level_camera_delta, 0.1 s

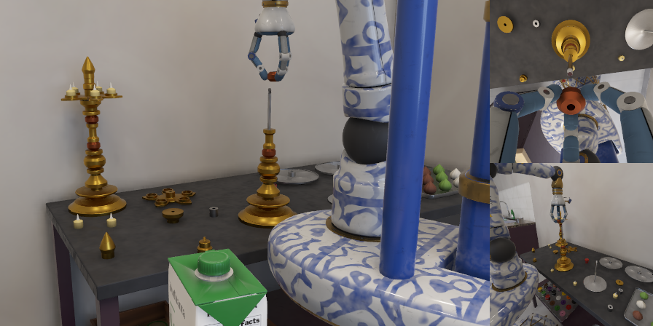R 68 84 1211, 0 100 -1, 99 -1 -15, 27, tips 0 -21 146, 18 10 146, -20 11 146. Base. Camera 443, 0 24 97, 100 0 0

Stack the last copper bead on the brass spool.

R495499508500501501485t500510496i488493494m513493494 B500500500
